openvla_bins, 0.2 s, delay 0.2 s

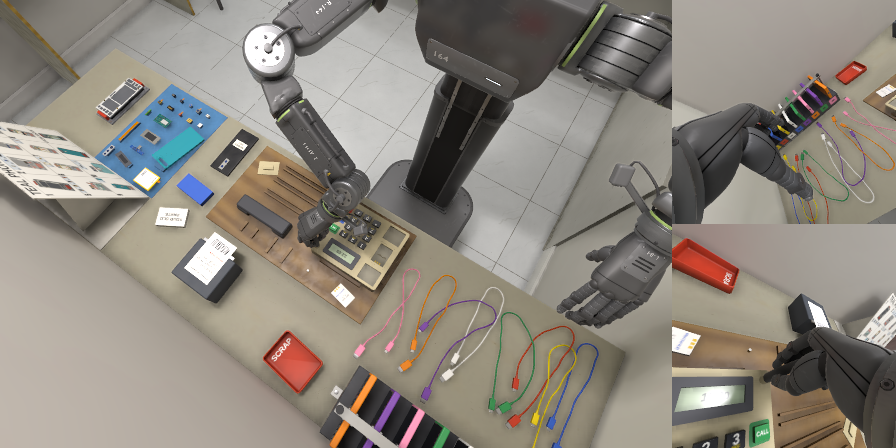R -49 39 868, 5 36 93, -93 36 -9, 7, tips 12 30 104, 21 48 106, 5 50 105, -9 36 47, -18 35 43. L 362 87 523, 3 36 93, 58 -77 27, 81, tips 13 10 103, 18 -89 104, 3 -90 105, -11 -90 102, -24 -88 86. Base. Camera 1738, -3 -36 -93

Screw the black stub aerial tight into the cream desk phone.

128 128 128 128 128 130 26 127 123 129 128 131 129 128 131 128 128 128 128 128 128 128 128 128 128 128 128 128 255 128 128 128 128 128 128 128 128 128 128 128 128 128 128 128 128 128 128
